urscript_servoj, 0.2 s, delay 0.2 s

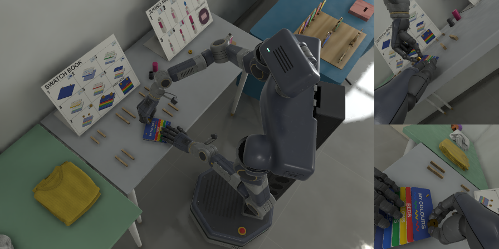R joints 38 58 -91 73 77 -46 -31, 538 -82 832, 1 0 -100, 50 87 0, 10, tips 15 33 125, 25 57 126, 6 59 127, -10 40 66, -21 39 59. L joints -10 -17 -26 93 -29 -23 24, 375 -28 761, 32 -14 -94, -84 43 -34, 30, tips 55 -104 74, 27 -144 97, 4 -153 102, -18 -145 98, -40 -123 85. Torso joints 620. Base. Camera 229 691 2226, 8 -49 -87, -97 -23 5
servoj([0.6603, 1.0145, -1.5939, 1.2672, 1.3490, -0.8071, -0.5334]) # right
rq_move(230) # right
set_thumb([0.015, 0.033, 0.125]) # right
set_index([0.025, 0.057, 0.126]) # right
set_middle([0.006, 0.059, 0.127]) # right
set_ring([-0.010, 0.040, 0.066]) # right
set_little([-0.021, 0.039, 0.059]) # right
servoj([-0.1668, -0.2903, -0.4494, 1.6263, -0.5010, -0.3992, 0.4188]) # left
rq_move(176) # left
set_thumb([0.055, -0.104, 0.074]) # left
set_index([0.027, -0.144, 0.097]) # left
set_middle([0.004, -0.153, 0.102]) # left
set_ring([-0.018, -0.145, 0.098]) # left
set_little([-0.040, -0.123, 0.085]) # left
set_torso([0.620])
set_base([0.000, 0.000, 0.0000])

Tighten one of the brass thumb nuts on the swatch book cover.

servoj([0.6570, 1.0149, -1.5918, 1.2607, 1.3538, -0.8103, -0.5381]) # right
rq_move(255) # right
set_thumb([0.018, 0.056, 0.117]) # right
set_index([0.021, 0.043, 0.121]) # right
set_middle([0.006, 0.046, 0.120]) # right
set_ring([-0.010, 0.040, 0.063]) # right
set_little([-0.020, 0.039, 0.056]) # right
servoj([-0.1929, -0.2542, -0.4339, 1.5984, -0.4098, -0.5015, 0.3863]) # left
rq_move(216) # left
set_middle([0.002, -0.138, 0.116]) # left
set_ring([-0.016, -0.123, 0.115]) # left
set_torso([0.619])
set_base([0.000, 0.000, 0.0002])
